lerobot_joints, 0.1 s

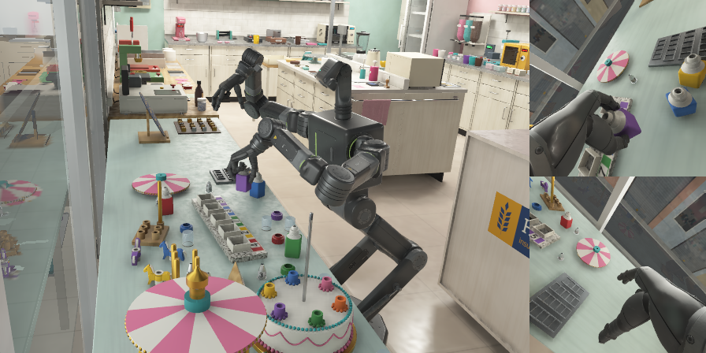R joints 98 73 -33 118 -88 115 -140, 353 -359 273, 0 0 -100, 100 0 0, 96, tips 15 -12 123, 23 106 124, 6 106 125, -10 40 66, -21 39 60. L joints 94 37 -68 114 79 -77 28, 452 40 114, 0 0 -100, -66 75 1, 39, tips 15 -20 124, 24 -73 125, 6 -74 125, -10 -41 57, -21 -41 53. Torso joints 218. Base. Camera 1100 1535 724, -41 -84 -35, -90 42 5
{"right_j1.pos": 98.2, "right_j2.pos": 73.3, "right_j3.pos": -32.6, "right_j4.pos": 117.7, "right_j5.pos": -87.9, "right_j6.pos": 114.9, "right_j7.pos": -140.1, "right_grip.pos": 100, "right_thumb_x.pos": 15.1, "right_thumb_y.pos": -12.3, "right_thumb_z.pos": 123.0, "right_index_x.pos": 23.3, "right_index_y.pos": 105.5, "right_index_z.pos": 124.3, "right_middle_x.pos": 6.1, "right_middle_y.pos": 106.3, "right_middle_z.pos": 125.3, "right_ring_x.pos": -9.6, "right_ring_y.pos": 39.9, "right_ring_z.pos": 65.9, "right_little_x.pos": -20.9, "right_little_y.pos": 38.9, "right_little_z.pos": 59.7, "left_j1.pos": 93.6, "left_j2.pos": 36.5, "left_j3.pos": -67.7, "left_j4.pos": 114.2, "left_j5.pos": 78.9, "left_j6.pos": -77.2, "left_j7.pos": 28.3, "left_grip.pos": 40, "left_thumb_x.pos": 15.2, "left_thumb_y.pos": -19.7, "left_thumb_z.pos": 124.1, "left_index_x.pos": 24.0, "left_index_y.pos": -73.3, "left_index_z.pos": 125.3, "left_middle_x.pos": 6.4, "left_middle_y.pos": -73.6, "left_middle_z.pos": 125.1, "left_ring_x.pos": -9.7, "left_ring_y.pos": -41.2, "left_ring_z.pos": 57.4, "left_little_x.pos": -21.5, "left_little_y.pos": -40.5, "left_little_z.pos": 52.7, "t1.pos": 217.6, "forward.pos": 0.0, "left.pos": 0.0, "turn_left.pos": 0.0}

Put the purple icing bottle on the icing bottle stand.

{"right_j1.pos": 98.1, "right_j2.pos": 73.4, "right_j3.pos": -32.6, "right_j4.pos": 117.7, "right_j5.pos": -87.9, "right_j6.pos": 114.8, "right_j7.pos": -140.0, "right_grip.pos": 100, "right_thumb_x.pos": 14.9, "right_thumb_y.pos": -12.0, "right_thumb_z.pos": 123.1, "right_index_x.pos": 22.6, "right_index_y.pos": 105.6, "right_index_z.pos": 124.2, "right_middle_x.pos": 5.4, "right_middle_y.pos": 106.3, "right_middle_z.pos": 125.3, "right_ring_x.pos": -9.7, "right_ring_y.pos": 40.0, "right_ring_z.pos": 65.9, "right_little_x.pos": -21.0, "right_little_y.pos": 38.6, "right_little_z.pos": 60.2, "left_j1.pos": 97.2, "left_j2.pos": 26.9, "left_j3.pos": -72.4, "left_j4.pos": 104.0, "left_j5.pos": 66.5, "left_j6.pos": -83.4, "left_j7.pos": 48.7, "left_grip.pos": 25, "left_thumb_x.pos": 16.1, "left_thumb_y.pos": -34.2, "left_thumb_z.pos": 121.2, "left_index_x.pos": 23.3, "left_index_y.pos": -65.7, "left_index_z.pos": 124.1, "left_middle_x.pos": 6.1, "left_middle_y.pos": -66.8, "left_middle_z.pos": 123.2, "left_ring_x.pos": -10.7, "left_ring_y.pos": -42.2, "left_ring_z.pos": 56.4, "left_little_x.pos": -21.5, "left_little_y.pos": -41.5, "left_little_z.pos": 50.7, "t1.pos": 218.2, "forward.pos": 0.0, "left.pos": 0.2, "turn_left.pos": 0.0}
